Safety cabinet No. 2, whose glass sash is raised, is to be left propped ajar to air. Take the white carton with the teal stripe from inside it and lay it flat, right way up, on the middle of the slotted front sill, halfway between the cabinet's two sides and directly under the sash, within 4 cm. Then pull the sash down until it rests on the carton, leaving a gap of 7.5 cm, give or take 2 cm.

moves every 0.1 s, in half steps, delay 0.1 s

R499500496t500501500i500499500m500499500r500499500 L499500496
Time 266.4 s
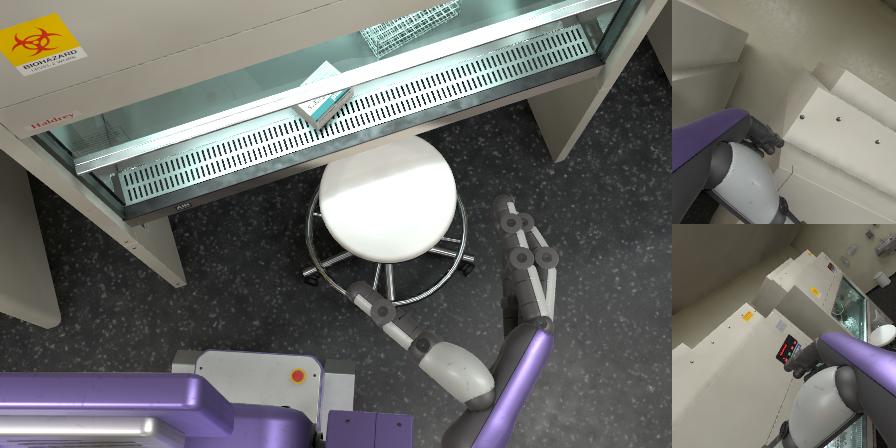C574 R519742305450506586587503550168t526482716i537682718m507683719r478684713l451681680e608814181 L344697357570542558564498424168t526519716i537318718m507317719r478316713l451319680e240758290

R499506507497498500500t500503501r500497500l500498501
R497522523494494500500t500512503i500493502m500494500
R496540544492488500500t500502501i500499501m500497500
R494556562489482500500
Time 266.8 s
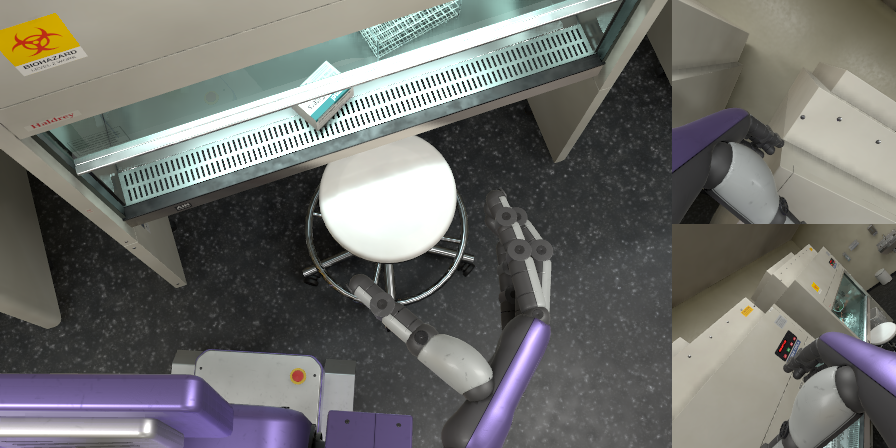C574 R518745307449508585586504551168t526486718i537680719m507681719r478681713l451679681e609814183 L344697357570542558564498424168t526519716i537318718m507317719r478316713l451319680e240758290

R493566572487480499500t500495499
R490572575487482499500
R490574572486482500500
R490574569484484499500
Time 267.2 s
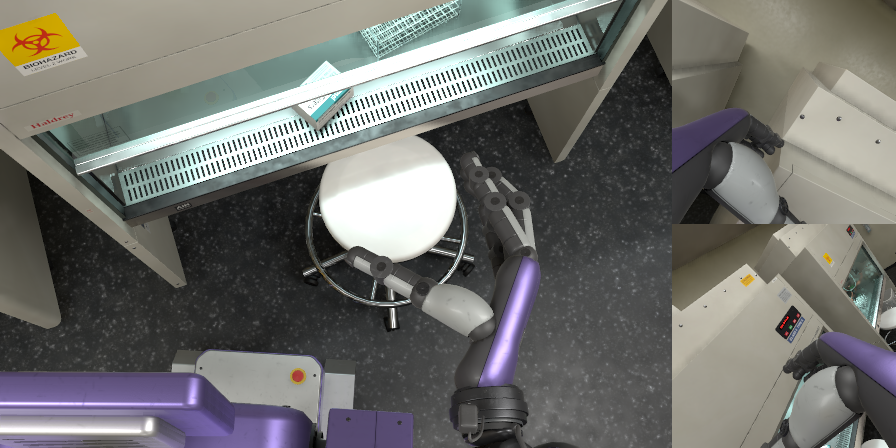C574 R515761325435517574576509564168t526484717i537678720m507679719r478681713l451679681e618822203 L344697357570542558564498424168t526519716i537318718m507317719r478316713l451319680e240758290

R490578569486484497500
R491580568486486497500
R493582569486488497500e507554598
R493580566487488496500e499556581
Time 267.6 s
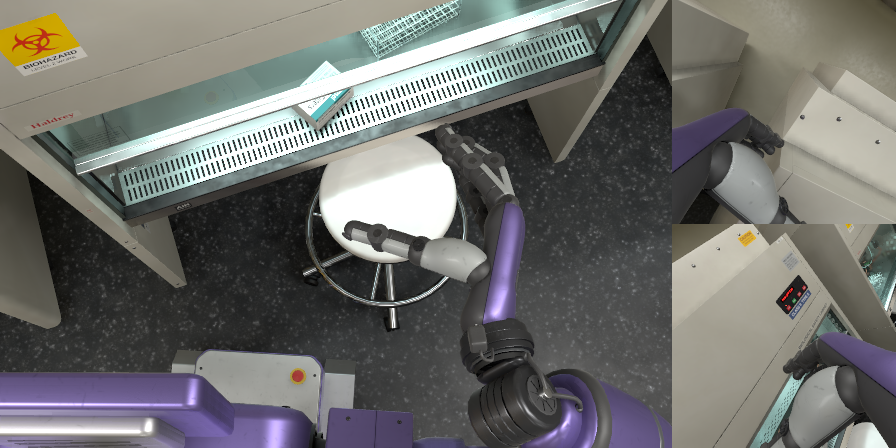C574 R512776338427525564568514572168t526484717i537678720m507679719r478681713l451679681e623836231 L344697357570542558564498424168t526519716i537318718m507317719r478316713l451319680e240758290

R491582562489488494500e496556558 L499496493
R491586559489490494500e494548540
R490588561489490494500e493546535
R489592562490492493500e493536524
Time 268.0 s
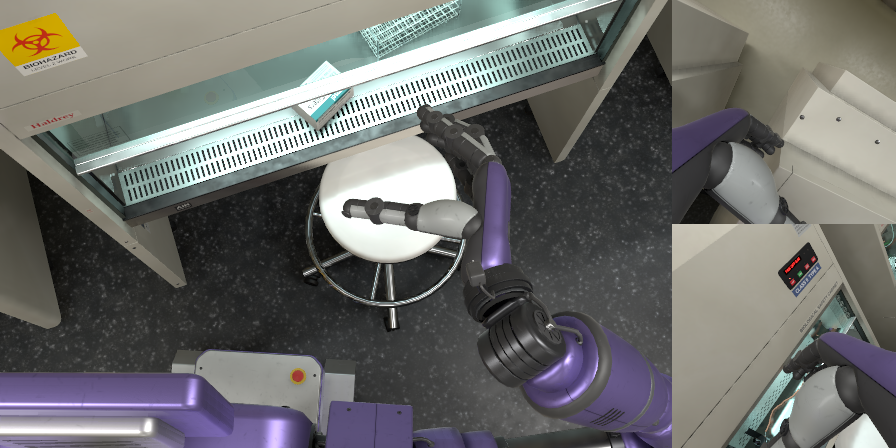C574 R509797354421534551559519579168t526484717i537678720m507679719r478681713l451679681e622851250 L344696356570542558564498423168t526519716i537318718m507317719r478316713l451319680e240758290

R490590561492494492500e493528521
R490590555492494492500e493526521
R491588551493496490500e493528524
R491592548493498490500
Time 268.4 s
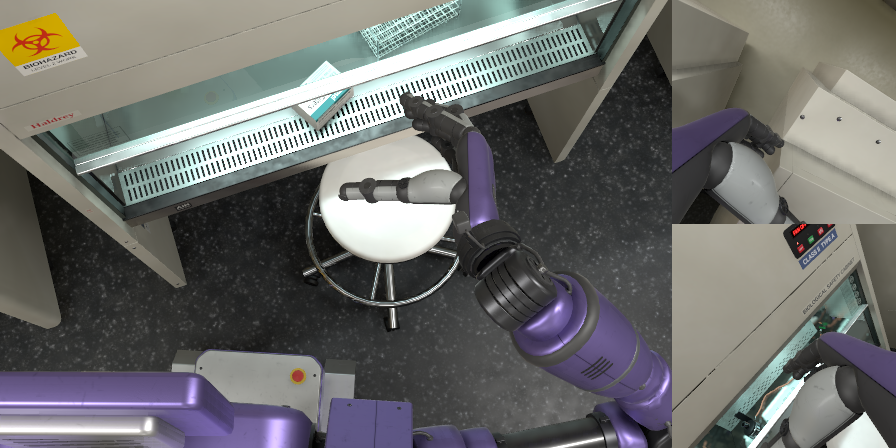C574 R505817368419541541552521583168t526484717i537678720m507679719r478681713l451679681e620861255 L344697357570542558564498424168t526519716i537318718m507317719r478316713l451319680e240758290

R491594548496498490500
R490594547497500489500
R491596542499500487500
R490594538499502487500
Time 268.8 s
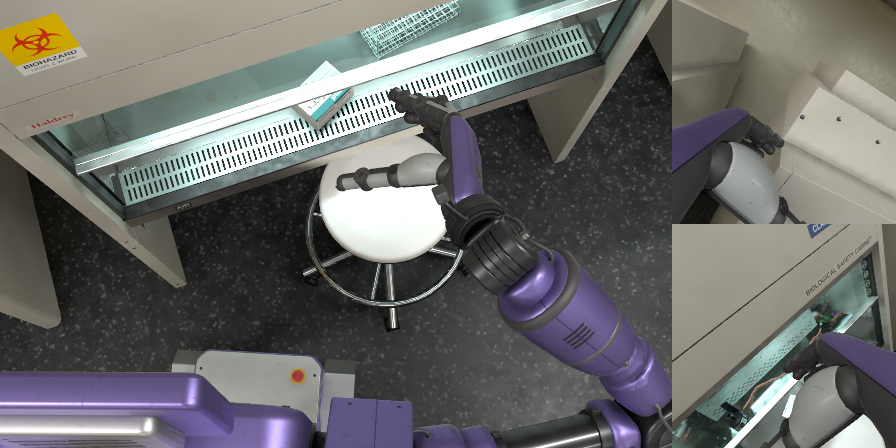C574 R502838379420549535549519585168t526484717i537678720m507679719r478681713l451679681e619867257 L344697357570542558564498424168t526519716i537318718m507317719r478316713l451319680e240758290

R490598535499504487500
R490596533501504484500
R490598530503504486500
R490600527503504486500
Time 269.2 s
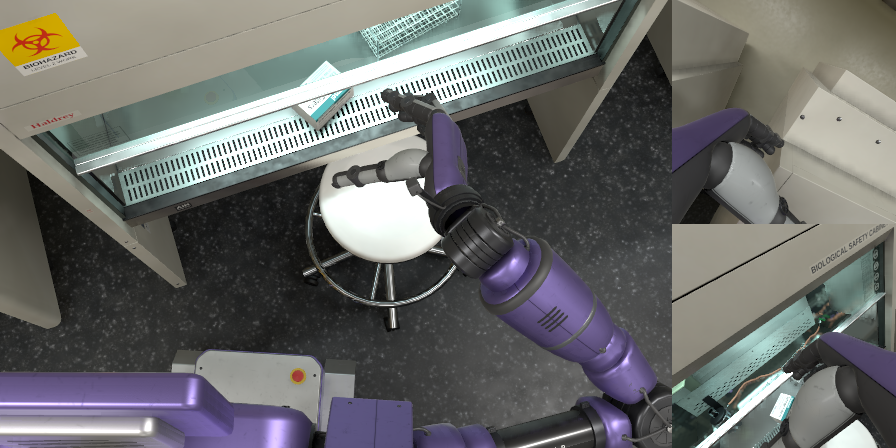C574 R500857387424556534550515585168t526484717i537678720m507679719r478681713l451679681e616875260 L344697357570542558564498424168t526519716i537318718m507317719r478316713l451319680e240758290

R489602525504506484500
R489602523506508483500
R489602520506508483500
R490602518504508484500
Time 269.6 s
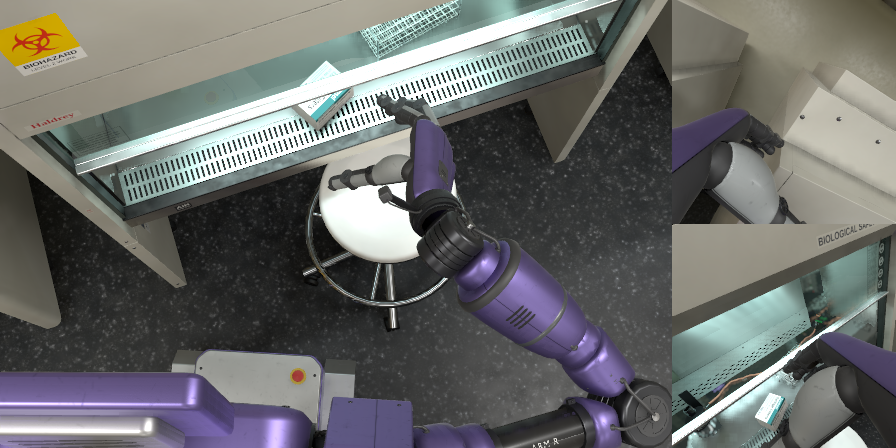C574 R497883394433563538553505585168t526484717i537678720m507679719r478681713l451679681e613885262 L344697357570542558564498424168t526519716i537318718m507317719r478316713l451319680e240758290

R489604517504508484500
R489604517506508483500e458574523
R487604518506508483500e453576521
R486604520506510486500e446582520
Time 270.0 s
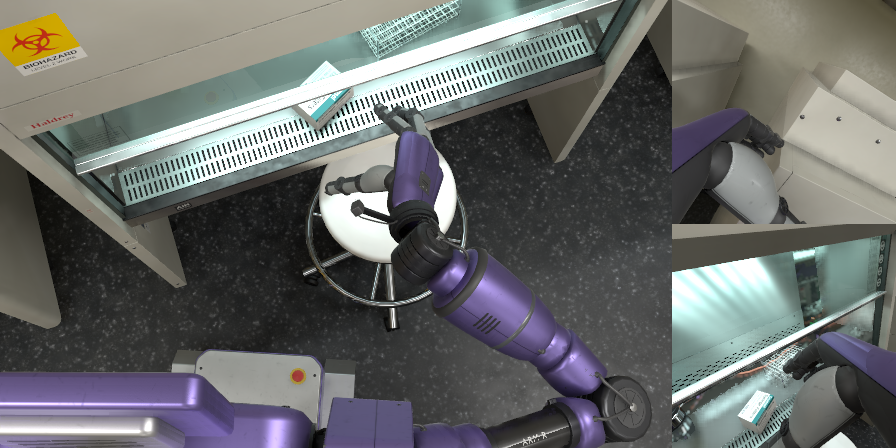C574 R495906399443569544556494582168t526484717i537678720m507679719r478681713l451679681e607899263 L344697357570542558564498424168t526519716i537318718m507317719r478316713l451319680e240758290

R483606520506510486500e441586520
R482604524506512483500e435586523
R479600530506512483500e426584528
R475598534506512483500e419582532
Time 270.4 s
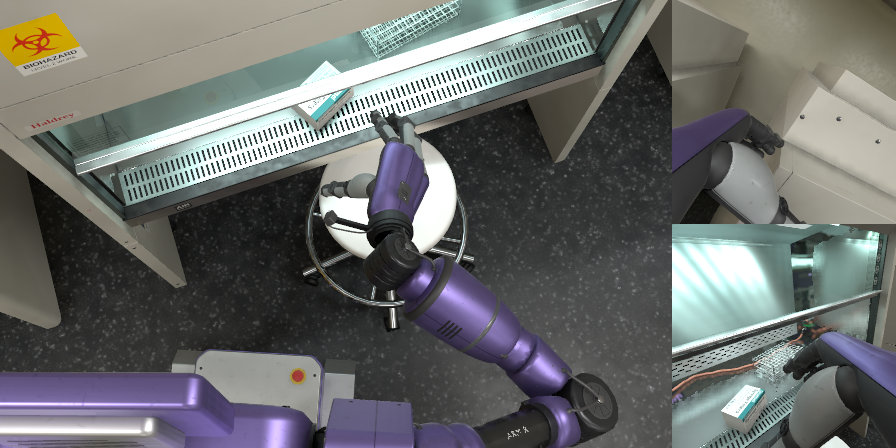C574 R491929405454572551561483578168t526484717i537678720m507679719r478681713l451679681e596915264 L344696357570542558564498424168t526519716i537318718m507317719r478316713l451319680e240758290

R467596541504512482500e412580540
R465588549504512482500e405574549
R462576555504512482500e404562556
R462564555503512483500e409550559
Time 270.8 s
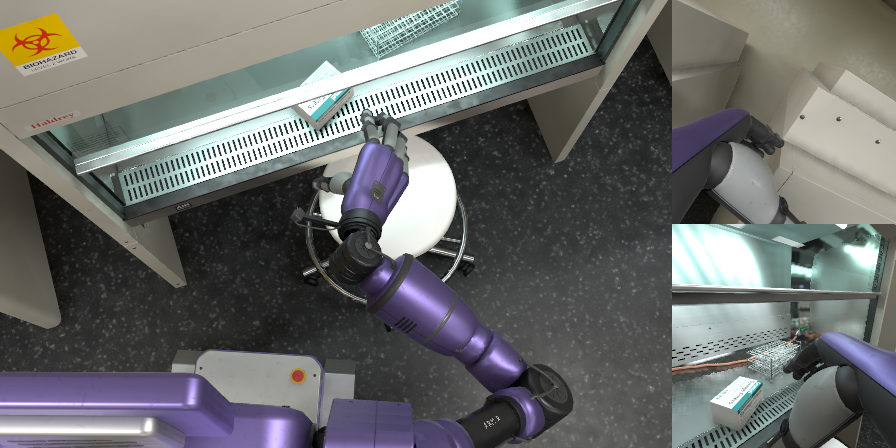C574 R486947414467575557563473572168t526484717i537678720m507679719r478681713l451679681e579932269 L344697357570542558564498424168t526519716i537318718m507317719r478316713l451319680e240758290

R467546549503510486500e422534555
R475534540501506490500e439522547
R487518527500504494500e460512534
R497506511e482504521
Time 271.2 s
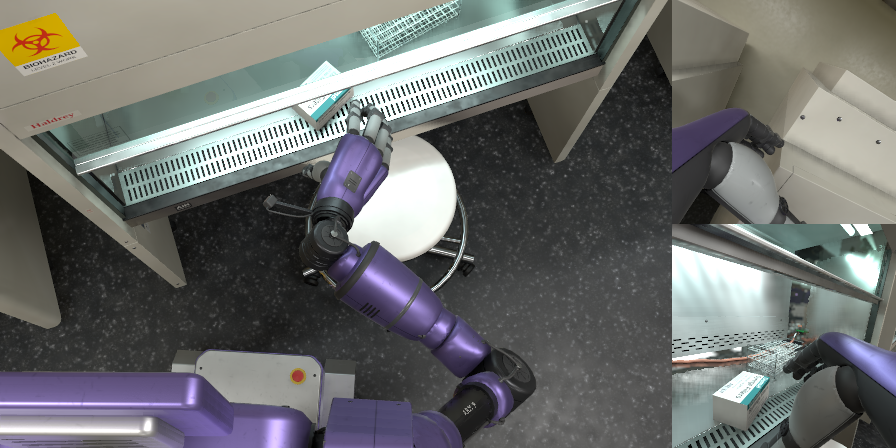C574 R479959426480577560565464567168t526484717i537678720m507679719r478681713l451679681e563940278 L344697357570542558564498424168t526519716i537318718m507317719r478316713l451319680e240758290

Re494498511
hold
hold
hold
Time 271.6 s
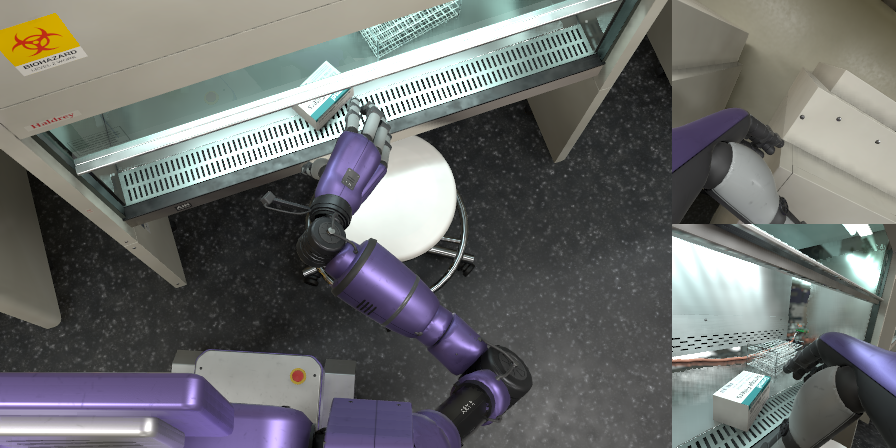C574 R479959427480577560565465567168t526484717i537678720m507679719r478681713l451679681e562941280 L344697357570542558564498424168t526519716i537318718m507317719r478316713l451319680e240758290

hold
R503496497
hold
hold
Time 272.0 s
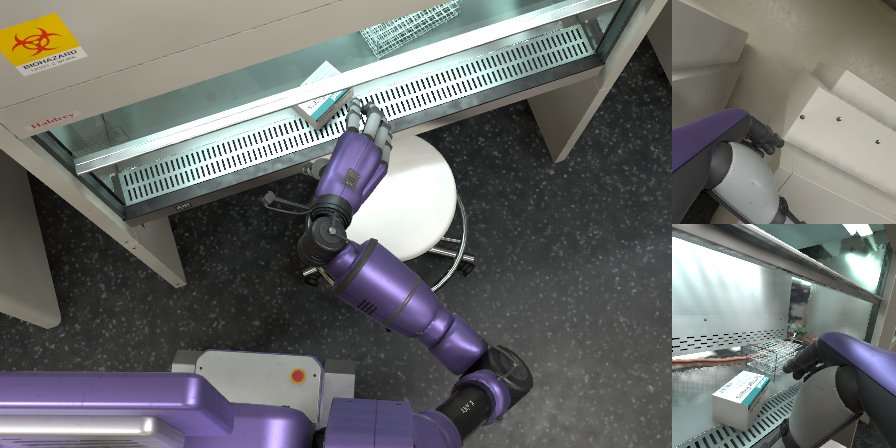C574 R479959427480577560565465567168t526484717i537678720m507679719r478681713l451679681e562941280 L344697357570542558564498424168t526519716i537318718m507317719r478316713l451319680e240758290

hold
hold
R493498521501500499500
R487496547501502496500
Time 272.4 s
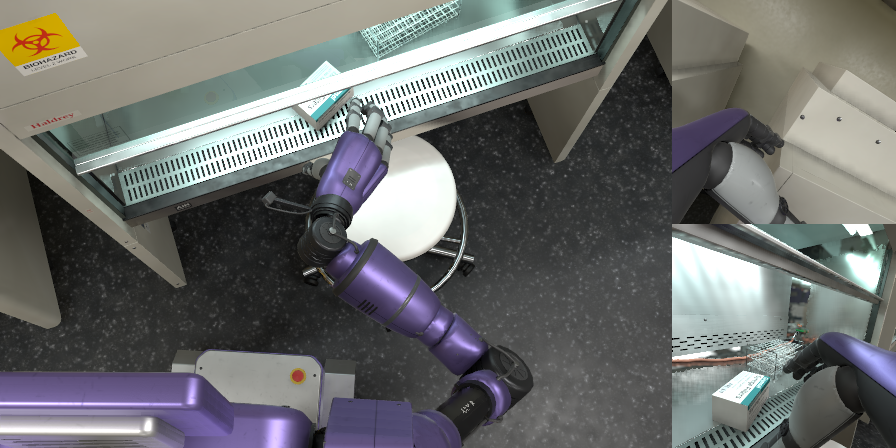C574 R479959427480577560565464567168t526484717i537678720m507679719r478681713l451679681e562941280 L344697357570542558564498424168t526519716i537318718m507317719r478316713l451319680e240758290

R483498568499502496500e455494568
R480498579499502496500e449488576
R477502585497502497500e443486576
R476506583e439486572
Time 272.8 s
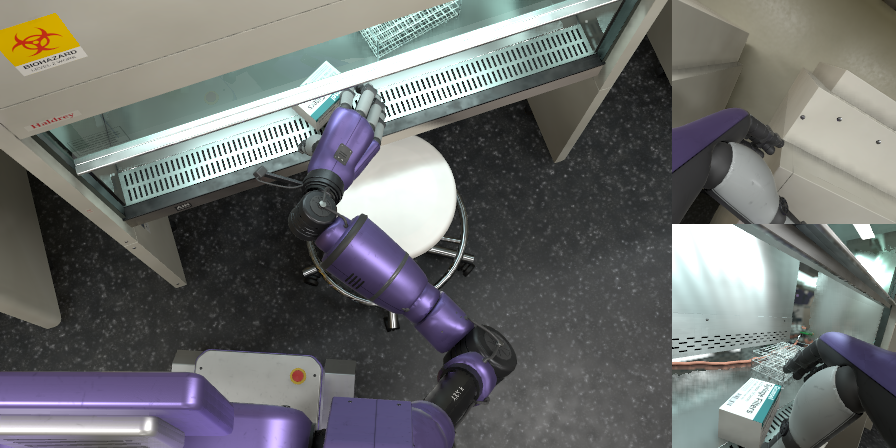C574 R475960443483579559565463567168t526484717i537678720m507679719r478681713l451679681e554940290 L344697357570542558564498424168t526519716i537318718m507317719r478316713l451319680e240758290

R476516581496500504500e442488564
R477528574493500507500t500505501i500499500m500496500r500496500l500499501e443488557
R483538554492500511500i500492500m500495500r500490500l500494504e455490542
R487542533492500514500m500495500r500495500e466496525
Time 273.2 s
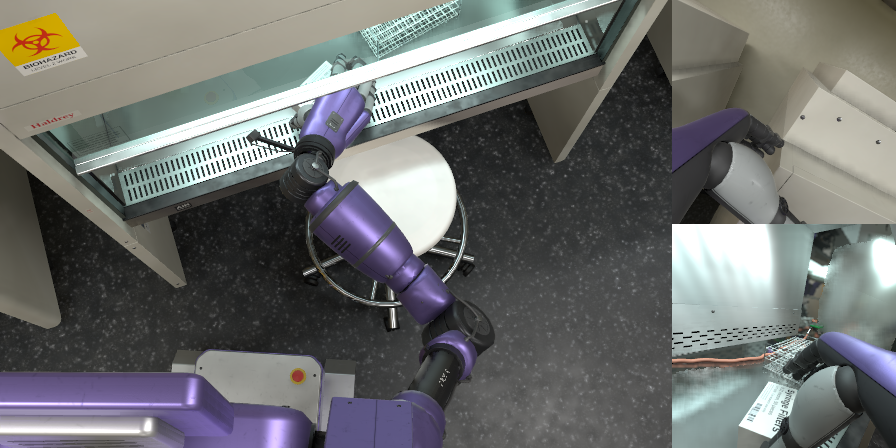C574 R470966460480582554566470569163t526487718i537674721m507677719r478678713l451678681e543937304 L344697357570542558565498424168t526519716i537318718m507317719r478316713l451319680e240758290

R493534513494500514500t500502500i500500498m500495500r500495500l500498501e477502511
R499524501497502511500i500500499m500495500l500500501e486504506
R501512496l501498501e490502504
R501504496t500498499i500499500m500499500e489500506
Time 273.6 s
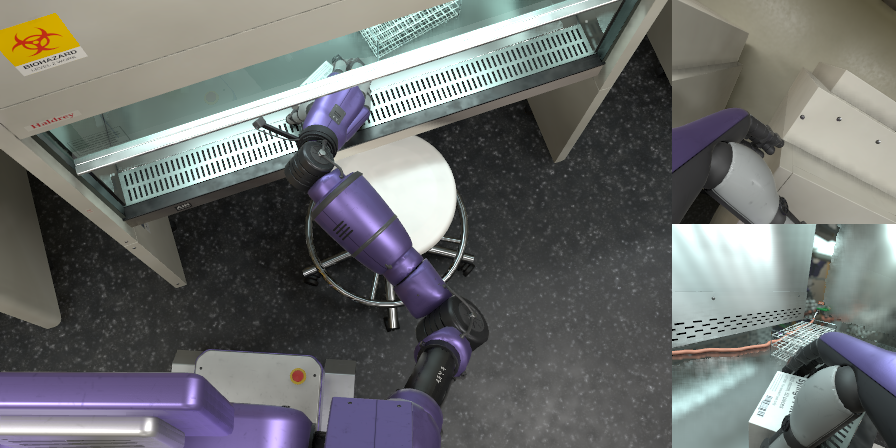C574 R468974463472583549568481571153t527491719i537670720m507671719r478671713l451673684e540937306 L344697357570542558564498424168t526519716i537318718m507317719r478316713l451319680e240758290

Rt500509502i500493501m500496500
R500496497500500500500t500504500i500500499m500499500
R500498497t500502499i500502499l499503499
Rm500502500
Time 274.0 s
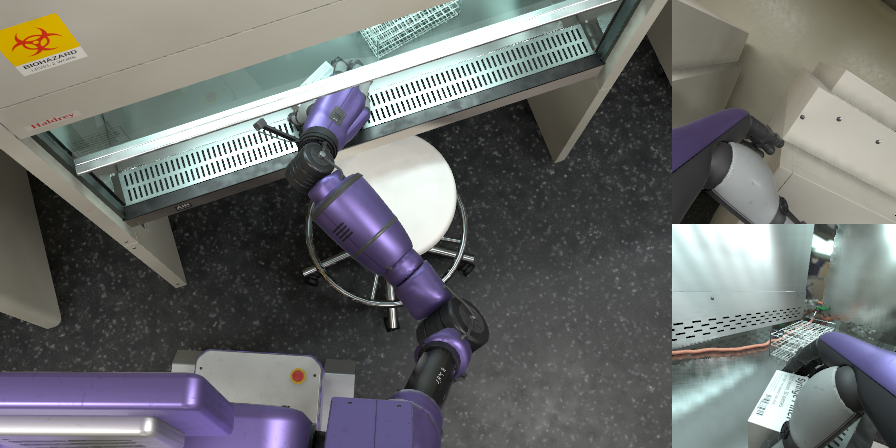C574 R468974463472582549568481570145t527496719i537667719m507668719r478671713l452668686e540937305 L344697357570542558564498424168t526519716i537318718m507317719r478316713l451319680e240758290

Rt500499499i500501500
hold
hold
R499496499
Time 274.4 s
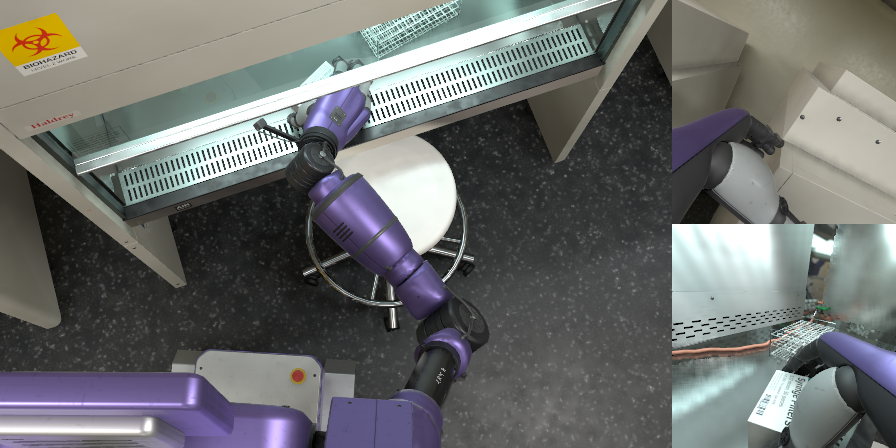C574 R468974463472582549568481570149t527494718i537670719m507670719r478671713l451671685e540937305 L344697357570542558564498424168t526519716i537318718m507317719r478316713l451319680e240758290

hold
hold
R500498497
hold
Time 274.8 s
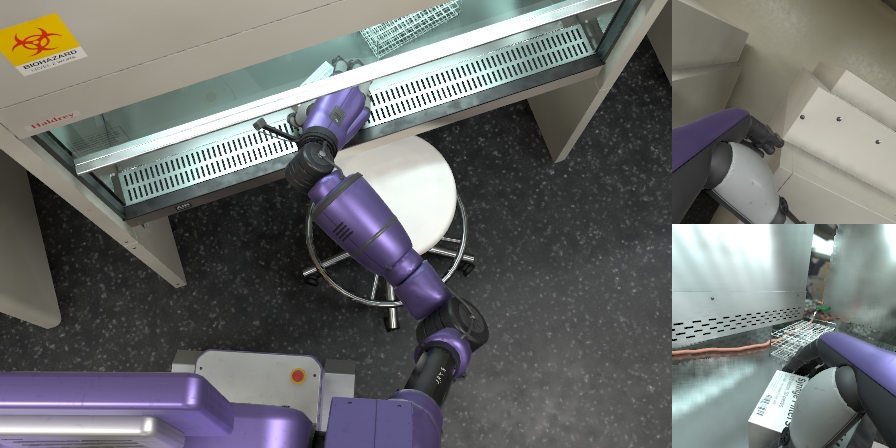C574 R468974463472582549568481570149t527494718i537670719m507670719r478671713l451671685e540937305 L344697357570542558564498424168t526519716i537318718m507317719r478316713l451319680e240758290

Rt500506500i500493500m500495500r500495500l500498501
hold
Rt499505500i500493500m500495500r500495500l500498501
Rt499505500i500499500m500495500r500495500l500496502
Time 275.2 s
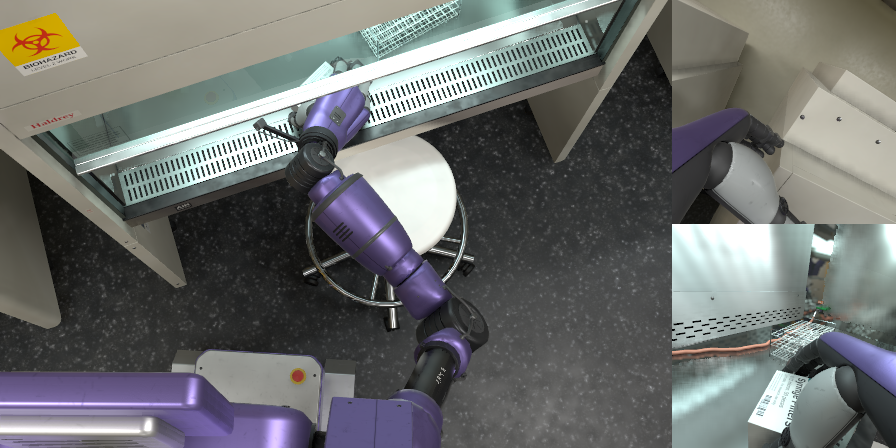C574 R468974463472582549568481570139t527499718i537664719m507666719r478667713l451670686e540937305 L344697357570542558564498424168t526519716i537318718m507317719r478316713l451319680e240758290

Rt500505500m500495500r500495500
Rt500500501m500495500r500495500l500497501
Rt500498500m500495500r500495500l500498501
Rt500503500i500497501m499500500r500495500l500494502
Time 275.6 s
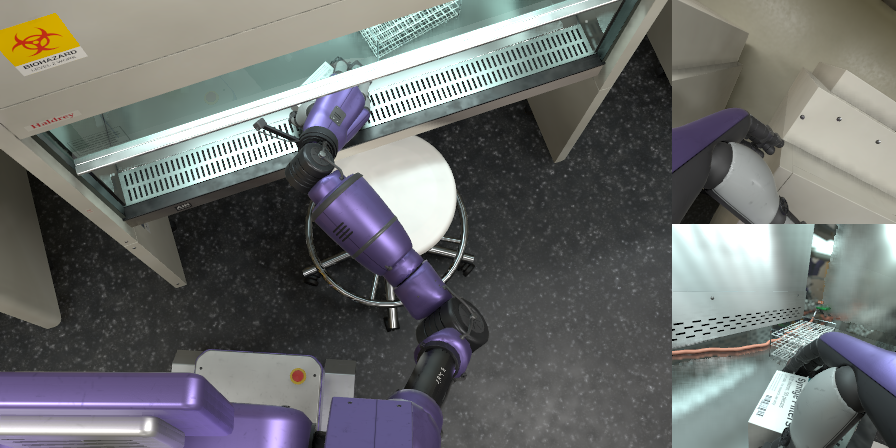C574 R468974463472582549568481570134t526502718i537663719m507660719r478660713l451665688e540937305 L344697357570542558564498424168t526519716i537318718m507317719r478316713l451319680e240758290

Rt500508500i500495501m500501500
Rt500512501i500494501m500499500
R503492492
R508480483500502500500r500498500
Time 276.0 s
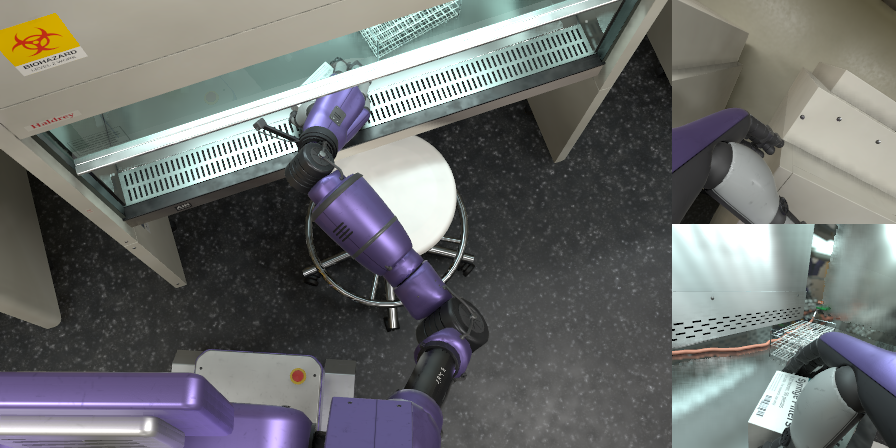C574 R468974463472582549568481570131t526504718i537662720m507660719r478657713l452659690e540937305 L344697357570542558564498424168t526519716i537318718m507317719r478316713l451319680e240758290

R521474470500508500500i500494500
R535476451500512500500
R547486442500516500500
R552492445500518500500e510510479
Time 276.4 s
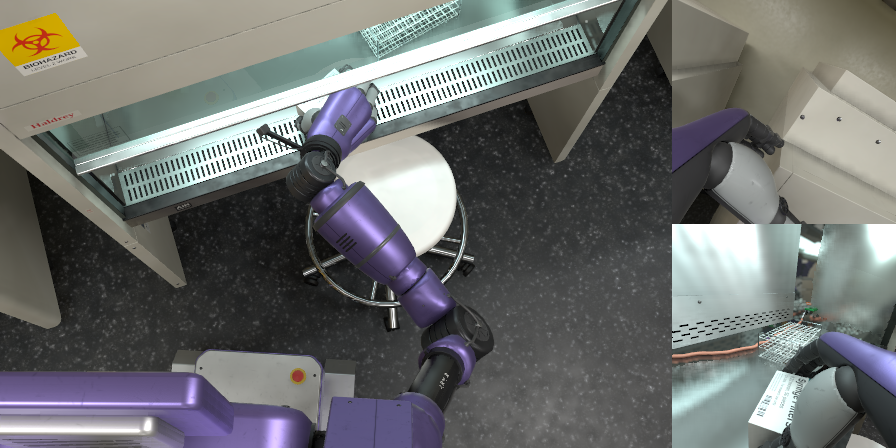C574 R473970456475582551572480566130t526504718i537661719m507659719r478657713l452659690e543939301 L344697357570542558564498423168t526519716i537318718m507317719r478316713l451319680e240758290

R552498456497520500500e504504490
R552502473497520500500e493504499
R544510490496518499500e483502508
R533516501497514497500e479500516
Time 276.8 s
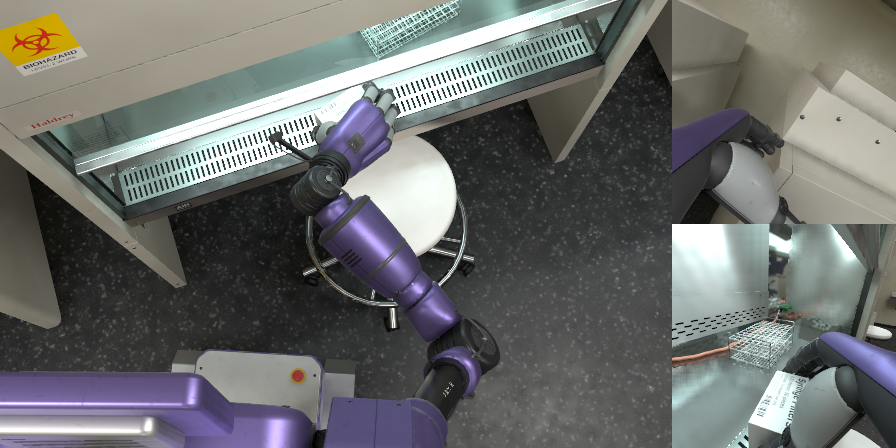C574 R486970447483582555582481553130t526504718i537661719m507659719r478657713l451659690e546942295 L344697357570542558564498424168t526519716i537318718m507317719r478316713l451319680e240758290

R521518504499510499500e479500516
R510518501499506499500
R504512499
hold
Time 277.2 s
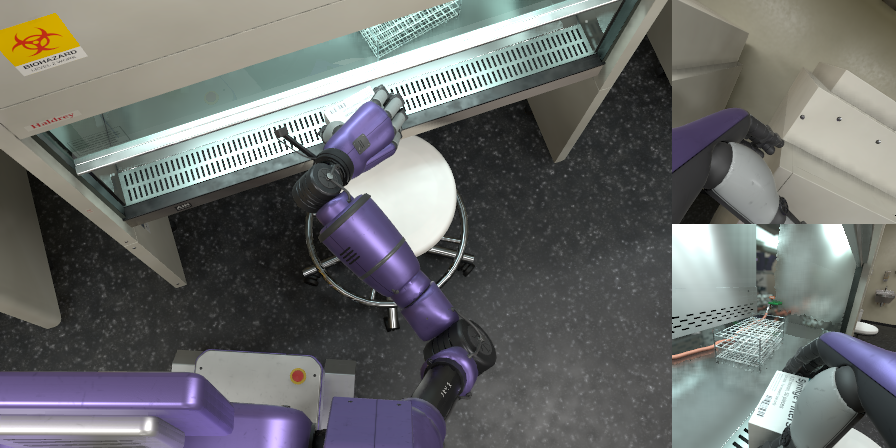C574 R490974448487583555585481549130t526504718i537661719m507659719r478657713l451659690e544943295 L344697357570542558564498424168t526519716i537318718m507317719r478316713l451319680e240758290

hold
hold
hold
Rt500504500i500497500m500499500r500499500
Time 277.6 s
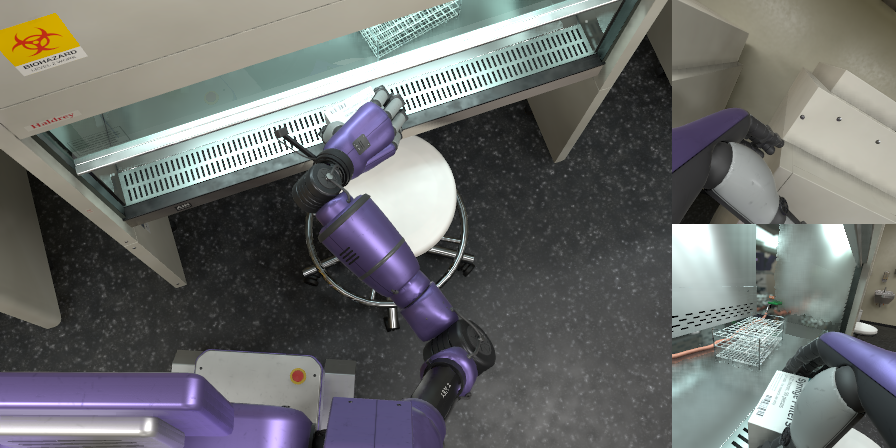C574 R490974448487583555585481548130t526504718i537661719m507659719r478657713l451659690e544943295 L344697357570542558564498424168t526519716i537318718m507317719r478316713l451319680e240758290

Rt500499500i500499500m500499500r500499500
Rt500498500i500501500m500502500r500502500l500502500
Rt500498500i500503500m500503500r500503500l501501500
Rt500497500i500504500m500505500r500505500l500503499
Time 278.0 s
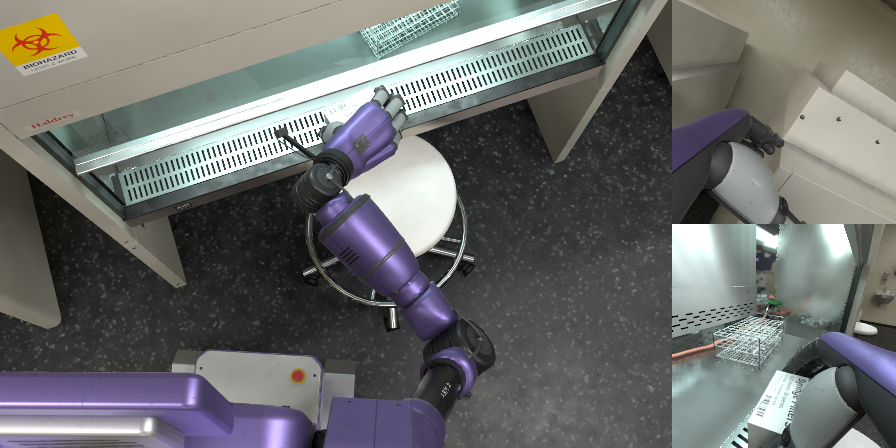C574 R490974448487583555585481548133t527502718i537662719m507660719r478658713l451661689e544943295 L344697357570542558564498424168t526519716i537318718m507317719r478316713l451319680e240758290

Rt500495500i500505500m500507500r500509500l500507497
Rt500496500m500505500r500509500l499510496
Rl499509496
Rr500502500
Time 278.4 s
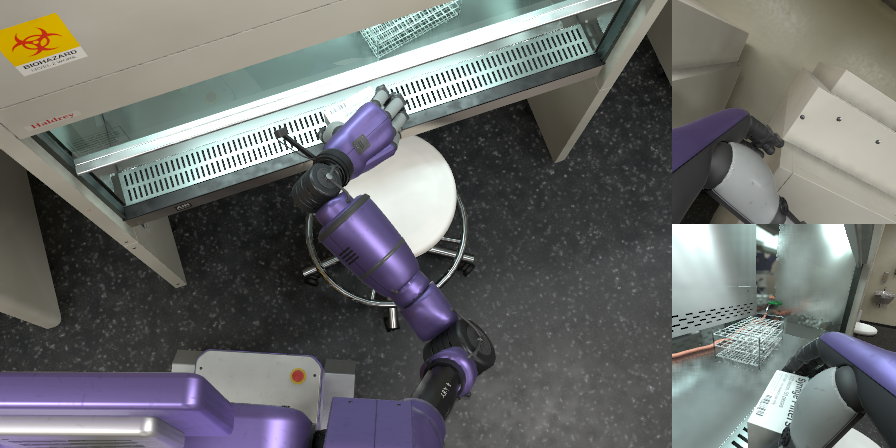C574 R490974448487583555585481548144t526497718i537668719m507667719r478668713l452667687e544943295 L344697357570542558564498424168t526519716i537318718m507317719r478316713l451319680e240758290

Rl500502499
R499490499503500497500t500492500i500507501m500508500r500508500l499509496
R497476497506500492500t500485498i500510501m500516500r500516500l500511495
R496458493508500486500r500513500l499511494
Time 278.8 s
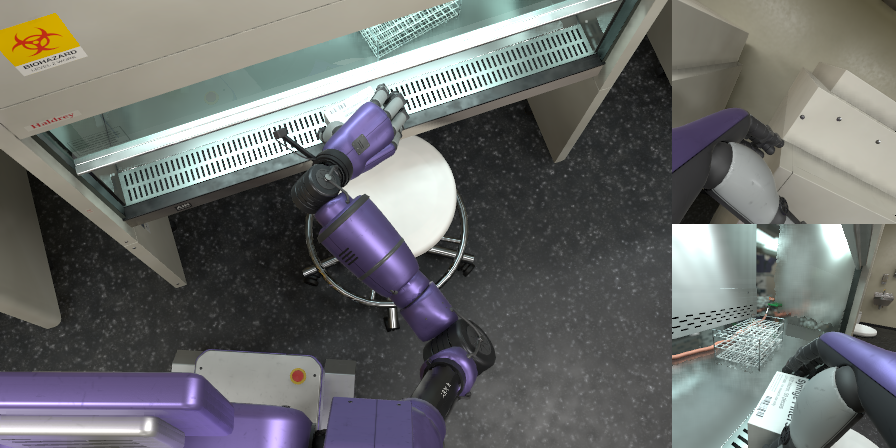C574 R490973448489582556585479548156t526491718i537674720m507672719r478674713l452671685e544943295 L344697357570542558564498424168t526519716i537318718m507317719r478316713l451319680e240758290

R497440489511498480500i500506499l500507496e500488520
R499430479513494476500e518484513
R503430463514486475500t500499500i500504499e540482497
R504438451511478477500e564480479
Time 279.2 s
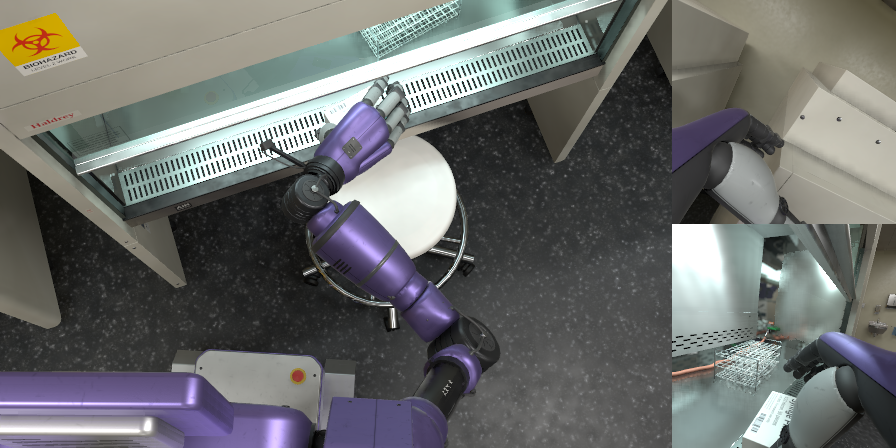C574 R491960445500578563579461548168t526482716i537682718m507683719r478684713l451681680e546941296 L344697357570542558564498423168t526519716i537318718m507317719r478316713l451319680e240758290

R509448443509472480500e582472466
R510454439507468484500e593464458
R510460439504466487500e598456453
R511464438503466489500e598448453
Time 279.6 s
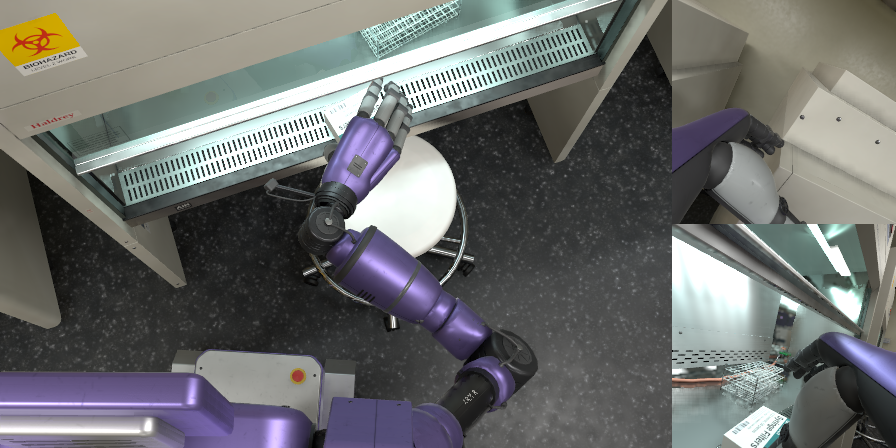C574 R492948433498573568560446559168t526481716i537680719m507683719r478684713l451681680e564935287 L344697357570542558564498423168t526519716i537318718m507317719r478316713l451319680e240758290

R510464439503466489500e596440455
R509462438501466490500e592432456
R509462438500466489500e588424455
R510462439500466489500e585416455
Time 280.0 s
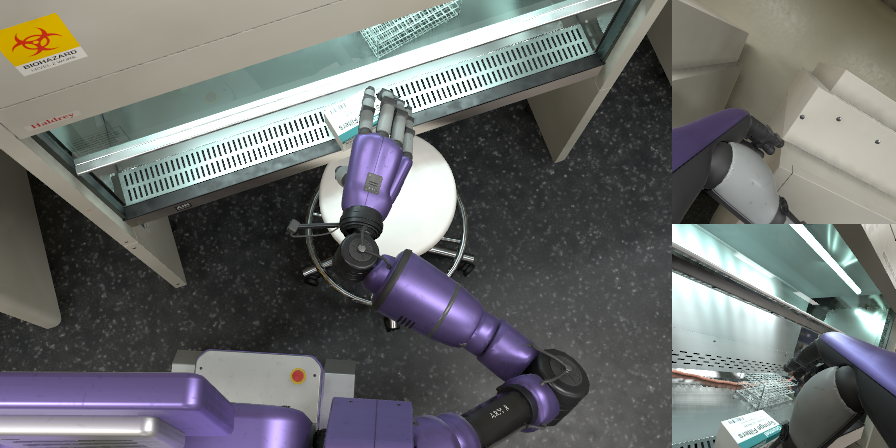C574 R493941420489573568538440571168t526481716i537680719m507683719r478684713l451681680e586923275 L344697357570542558564498423168t526519716i537318718m507317719r478316713l451319680e240758290

R510462439501466490500e581410456
R510460439500466492500
R510454439499466490500
R510442442500466489500
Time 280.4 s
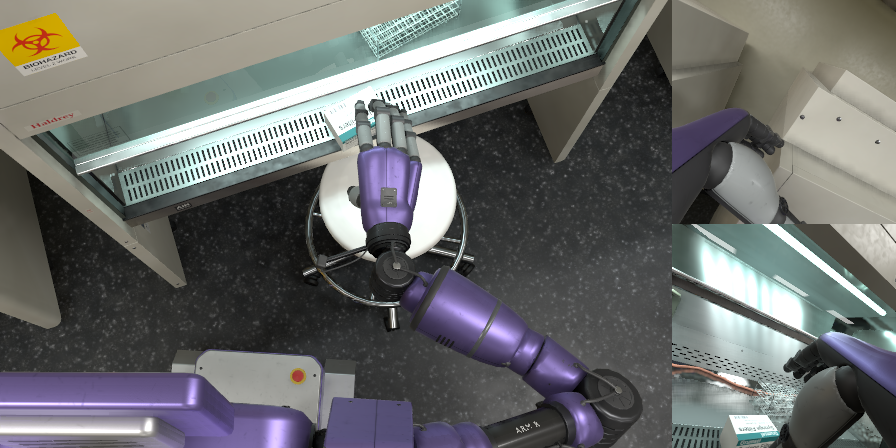C574 R494934409480573565516437576168t526481716i537680719m507683719r478684713l451681680e604903263 L344697357570542558564498423168t526519716i537318718m507317719r478316713l451319680e240758290

R510430445501466490500
R509416458500470492500
R504404476499478496500
R499400499499488499500e513442518
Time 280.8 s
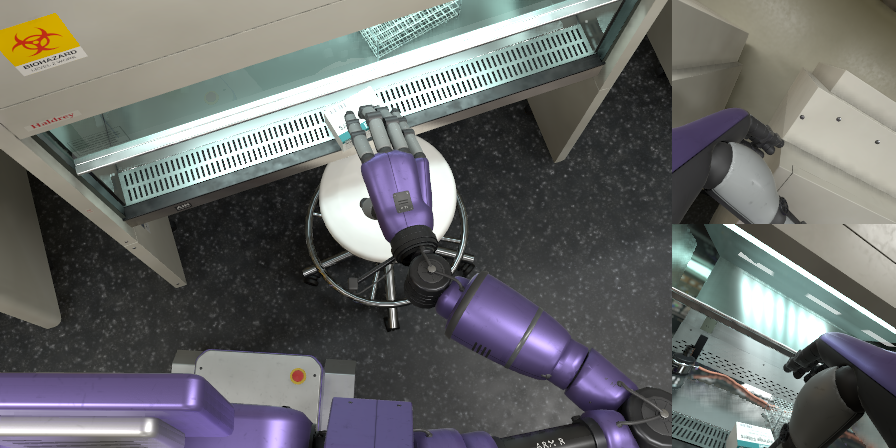C574 R495917397471576559489437577168t526481716i537680719m507683719r478684713l451681680e617878253 L344696357570542558564498423168t526519716i537318718m507317719r478316713l451319680e240758290

R493408518
R489432534501498501500
R486466545
R487490547
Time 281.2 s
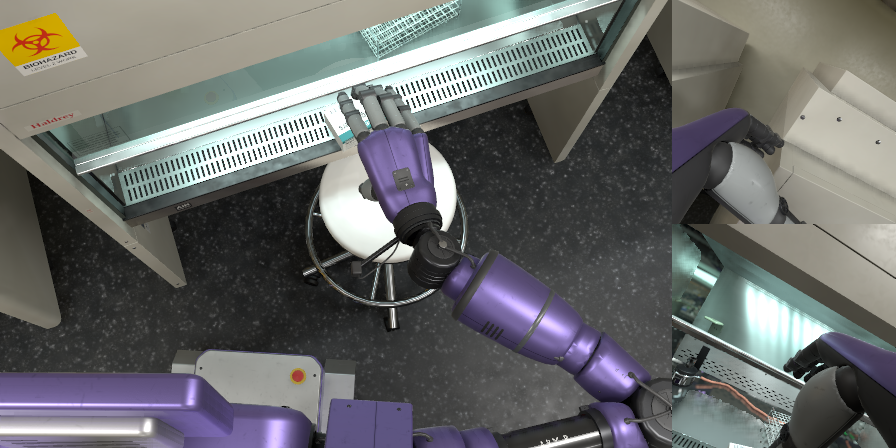C574 R493901402470577556485439578168t526481716i537680719m507683719r478684713l451681680e619868257 L344697357570542558565498424168t526519716i537318718m507317719r478316713l451319680e240758290

R489504537
R493504521
R497502506
hold
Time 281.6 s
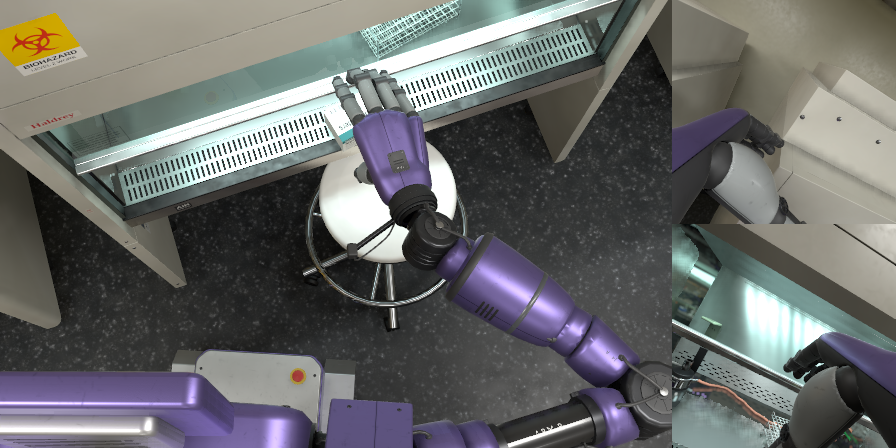C574 R491902410469577556486438577168t526481716i537680719m507683719r478684713l451681680e616873265 L344697357570542558564498424168t526519716i537318718m507317719r478316713l451319680e240758290

hold
hold
hold
hold
